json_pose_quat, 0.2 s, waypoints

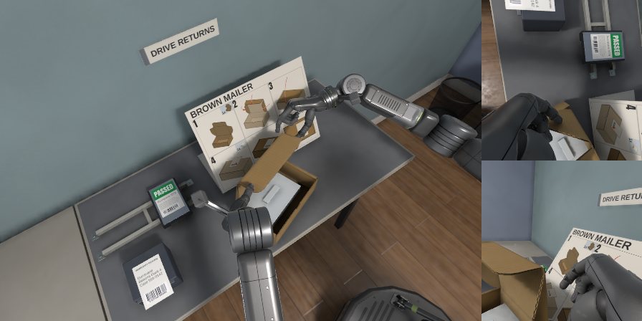R 710 -137 998, 5 72 -70, 80 39 46, 30, tips 14 15 124, 15 78 125, 6 43 74, -10 40 66, -22 39 60. L 668 123 1024, 39 -79 -46, -18 -56 81, 44, tips 15 -7 125, 15 -87 126, 6 -44 74, -10 -41 66, -21 -39 59. Base. Camera 435 330 1644, 41 -39 -82, -77 -64 -8
{"right": {"position": [0.710, -0.137, 0.998], "rotation": [0.152, -0.419, -0.820, -0.358], "gripper": 0.030, "thumb": [0.014, 0.015, 0.124], "index": [0.015, 0.078, 0.125], "middle": [0.006, 0.043, 0.074], "ring": [-0.010, 0.040, 0.066], "little": [-0.022, 0.039, 0.060]}, "left": {"position": [0.668, 0.123, 1.024], "rotation": [0.469, 0.855, 0.015, 0.221], "gripper": 0.044, "thumb": [0.015, -0.007, 0.125], "index": [0.015, -0.087, 0.126], "middle": [0.006, -0.044, 0.074], "ring": [-0.010, -0.041, 0.066], "little": [-0.021, -0.039, 0.059]}, "base": [0.000, 0.000, 0.000]}

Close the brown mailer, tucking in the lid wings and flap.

{"right": {"position": [0.700, -0.126, 0.996], "rotation": [0.165, -0.428, -0.817, -0.351], "gripper": 0.033, "thumb": [0.015, 0.014, 0.124], "index": [0.015, 0.080, 0.125], "little": [-0.021, 0.038, 0.059]}, "left": {"position": [0.662, 0.112, 1.022], "rotation": [0.471, 0.856, 0.058, 0.205], "gripper": 0.047, "thumb": [0.015, -0.006, 0.125], "index": [0.015, -0.088, 0.126], "little": [-0.021, -0.039, 0.060]}}
